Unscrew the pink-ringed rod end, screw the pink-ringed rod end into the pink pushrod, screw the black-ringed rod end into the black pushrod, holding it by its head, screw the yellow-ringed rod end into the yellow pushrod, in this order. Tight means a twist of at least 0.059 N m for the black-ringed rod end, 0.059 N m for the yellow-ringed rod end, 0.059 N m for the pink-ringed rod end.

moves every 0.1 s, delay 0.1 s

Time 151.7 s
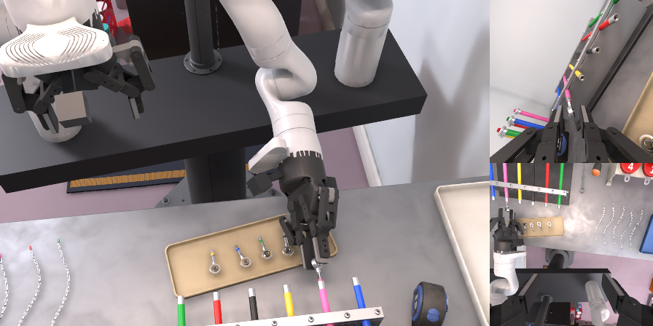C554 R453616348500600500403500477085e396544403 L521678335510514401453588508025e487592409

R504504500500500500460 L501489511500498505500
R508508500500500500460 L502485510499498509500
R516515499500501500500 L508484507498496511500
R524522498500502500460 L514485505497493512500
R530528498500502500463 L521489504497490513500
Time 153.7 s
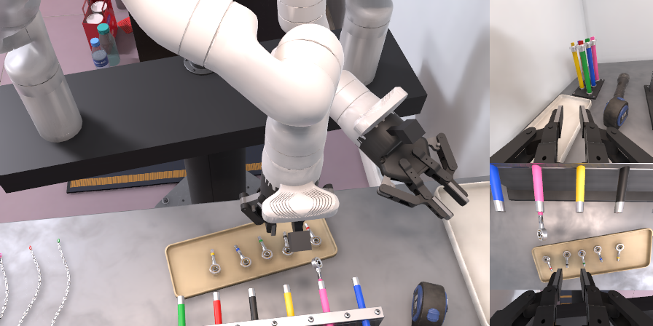C554 R511678345500600500401500488027e440573366 L572664349567522429425520437025e515568409

R504516497 L515498503499494506500
R502510499 L510499502499496503500
R501504499 L504500501
L502499500500499501500
hold
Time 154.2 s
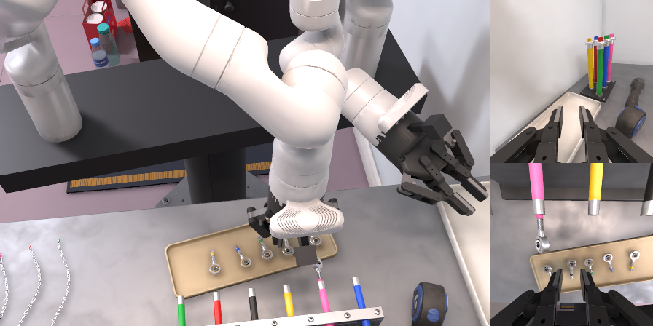C554 R512683344500600500401500488028e442575365 L577664350570525433429514431025e519565410

hold
hold
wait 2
R500502500
R500505500
R500510500
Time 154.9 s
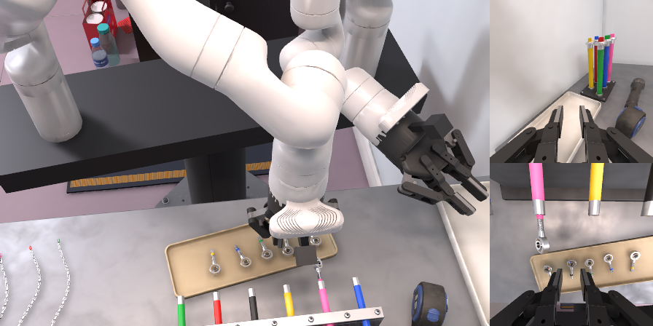C554 R512684344500600500401500488027e442575365 L577664350570526433429514431025e519565411

R500512500
R500514500
R500515500
R499513500
R500509500
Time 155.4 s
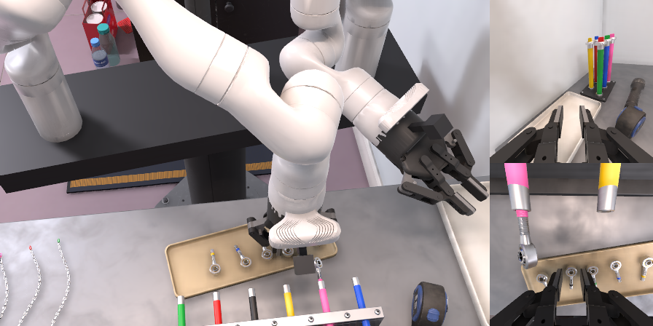C554 R512691344500600500401500488028e444578363 L577664350570526433429514431025e519565411

R500505500
hold
R500501500
R500500499500500500482
hold
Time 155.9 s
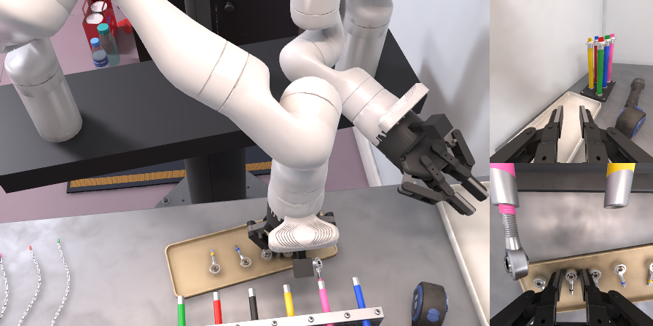C554 R512693344500600500401500488028e444579362 L577664350570526433429514431025e519565411

hold
hold
hold
hold
hold
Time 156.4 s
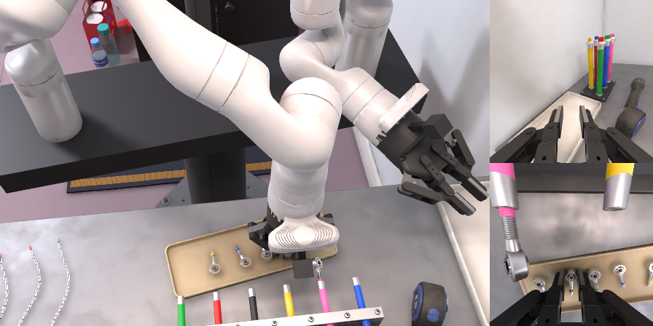C554 R512693344500600500401500488017e444579362 L577664350570526433429514431025e519565411

R500498500
R500495500500501500500
R500492500500504500500
R500490500500507501500
R499490501500511502500
R498491500499515502500
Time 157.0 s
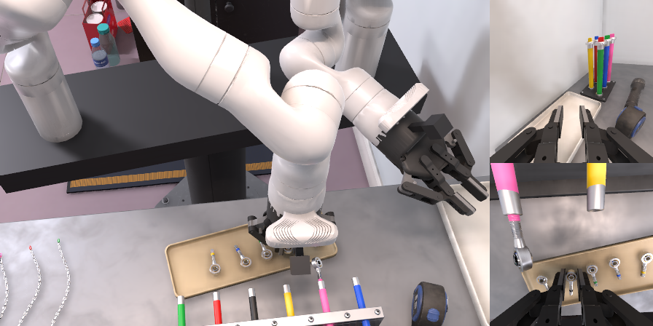C554 R512688344499600500400499499017e444577364 L577664350570526433429514431025e519565411

R497494500499517502500
R497496500499516502500
R498498500500509501500
R499500500500503500500
hold
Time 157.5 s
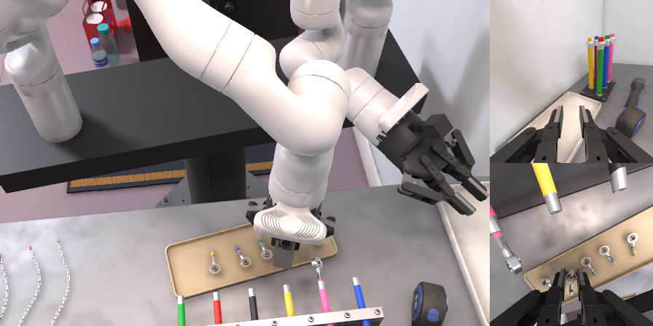C554 R511687344497600500402497521017e445575367 L577664350570526433429514431025e519565411

hold
R498498500500508501500
R496497500499516502500
R496496500499518502500
R496497500499518503500
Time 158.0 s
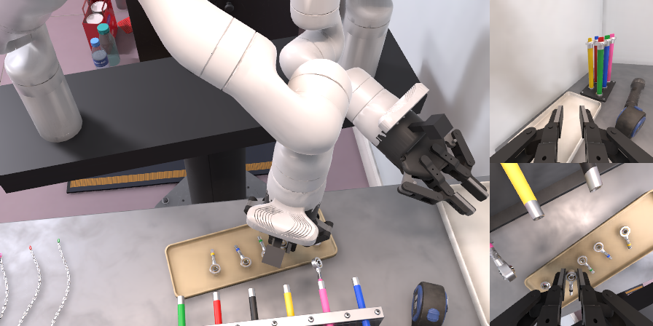C554 R509686344494600499408495540017e446574369 L577664350570526433429514431025e519565411

R495497500499518503500
R496497501499518502500
R495497499498519502500
R496497500499518502500
R496497501498517502500
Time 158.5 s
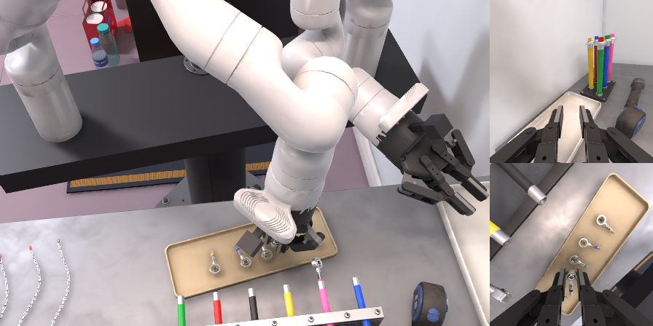C554 R507684344490599500428493569017e449573372 L577664350570526433429514431025e519565411

R495496499498518502500
R496497500497518501500
R496497500497518501500
R496497501497518502500
R494497499497519502500
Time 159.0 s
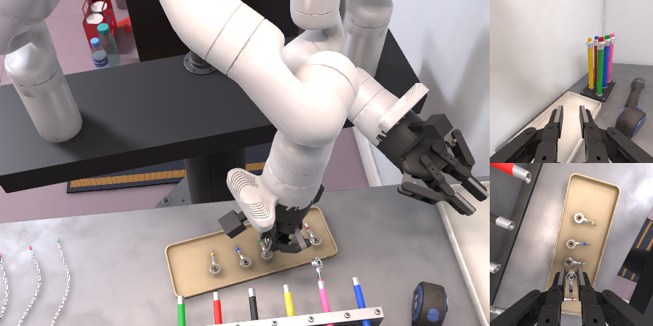C554 R504682344487599499457495590017e450572376 L577664350570526433429514431025e519565411

R495497500497518502500
R496497500497518502500
R496497500497518502500
R495497500497518501500
R496496500497518501500
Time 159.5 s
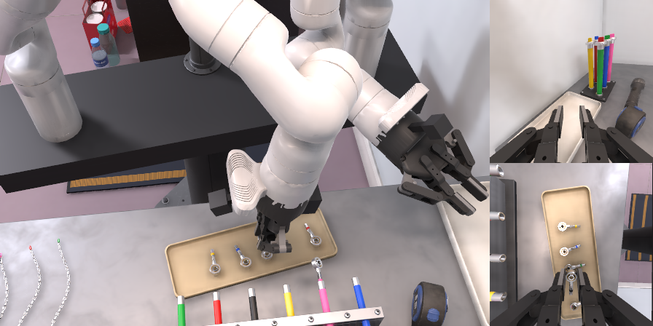C554 R502680344484599499492500600017e452570379 L577664350570526433429514431025e519565411

R495497500496517502500
R495497500496517502500
R495497501496518502500
R495497500495518501500
R496497500495518501500
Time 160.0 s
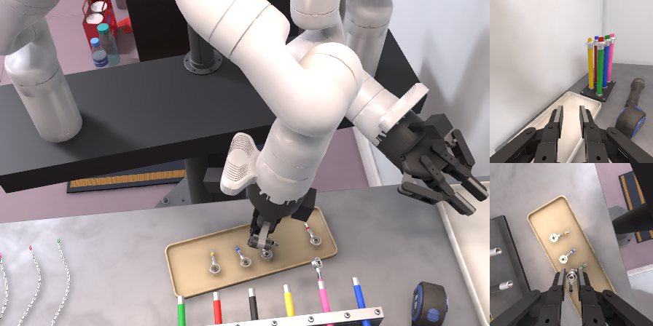C554 R499679344480598497526508596017e453569383 L577664350570526433429514431025e519565411

R496496500495518502500
R495497500495517502500
R496497500495517501500
R496497500495518501500
R496498499495518502500
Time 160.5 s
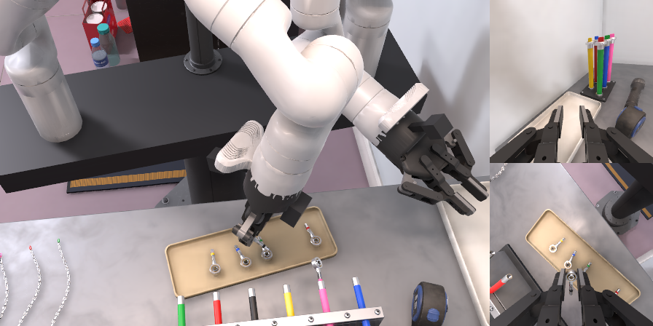C554 R497677343477597495557517580017e455568387 L577664350570526433429514431025e519565411

R497499497495517502500
R498499495494517502500
R500499493494517501500
R502500493494517501500
R500501491494517502500
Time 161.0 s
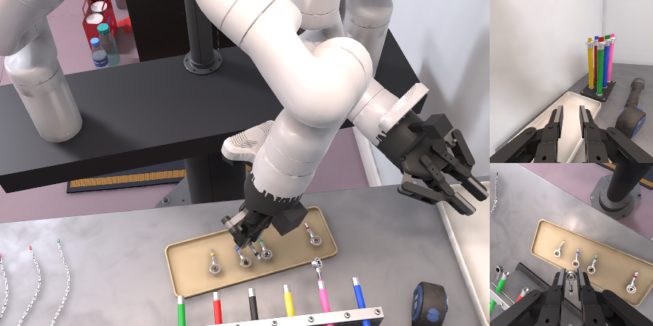C554 R496676340473596493580526554017e459571389 L577664350570526433429514431025e519565411

R501500492493517502500
R501500491493517502500
R501500491494516501500
R501501490494515501500
R501499491495513501500
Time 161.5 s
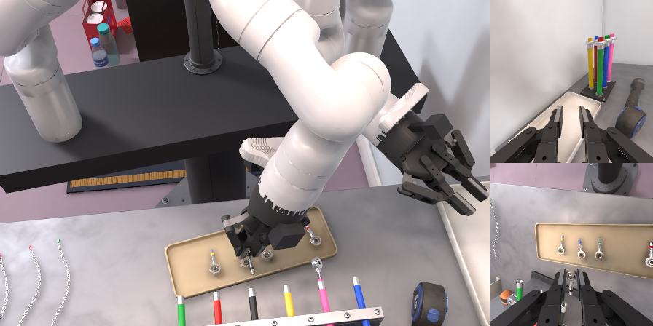C554 R497676335468594491592533522017e465576390 L577664350570526433429514431025e519565411

R501501492496510501500
R500501493497506501500
R501500496498503501500
R500500498499502500500
hold
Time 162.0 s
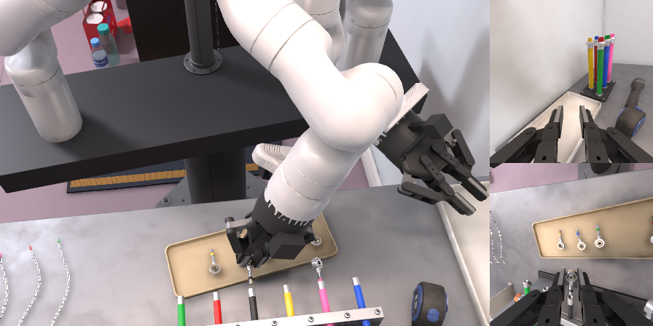C554 R497676333466593491593535510017e467579389 L577664350570526433429514431025e519565411

hold
hold
hold
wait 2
R500500498501499502500
R500500497501498504500
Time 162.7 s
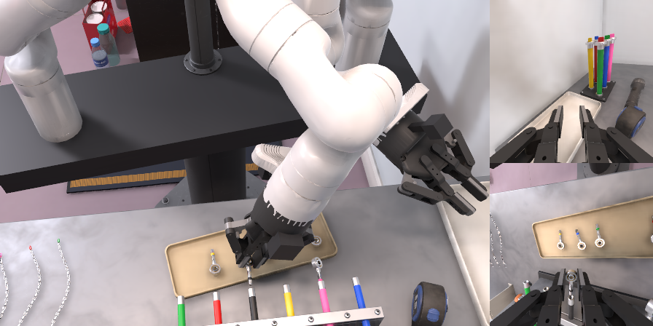C554 R497676332465593491593536511017e468579388 L577664350570526433429514431025e519565411

R500501497501499503500
R500500497
R500500497
R500500498
R500500498500500499500
